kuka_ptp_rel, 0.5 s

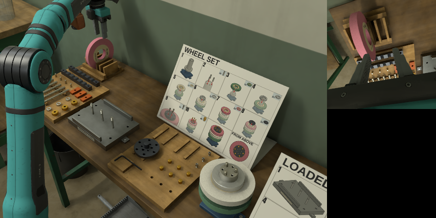R joints -15 20 67 0 93 -147, 829 199 1034, 0 0 -100, -32 -95 0, 44. Base. Camera -211 -608 1644, 70 34 -62, 44 -90 0

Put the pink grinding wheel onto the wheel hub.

PTP_REL {A1 -1.07, A2 1.60, A3 -1.30, A4 -0.19, A5 -0.63, A6 0.23}
